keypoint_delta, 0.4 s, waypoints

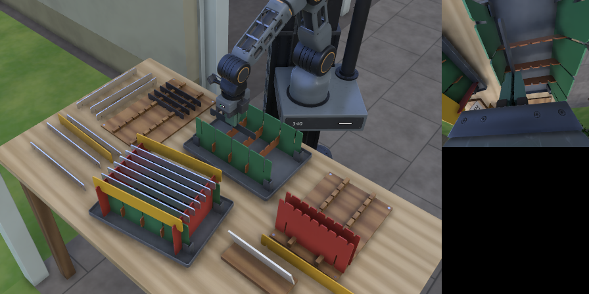R 39 987 1094, 0 100 1, 65 -1 76, 3. Base. Camera 1952, 0 71 70, 100 0 0

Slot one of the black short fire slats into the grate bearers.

R514531471503500502497500495 B500500500
